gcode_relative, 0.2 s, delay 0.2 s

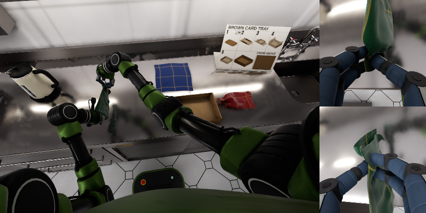R 659 227 167, 6 29 -95, -20 -93 -30, 0, tips 0 -9 145, 12 5 144, -12 5 145. L 462 269 169, 48 17 -86, -21 -93 -30, 0, tips 0 4 143, 12 -8 146, -12 -7 148. Base. Camera 99 -8 847, 48 -7 -88, -15 -99 0

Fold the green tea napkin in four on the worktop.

T1 G91 G1 X2.8 Y7.4 Z-4.1 A2.7 B-0.6 C-0.9 S0.0
T2 G91 G1 X2.5 Y9.8 Z-5.2 A2.5 B-0.7 C-0.9 S0.0
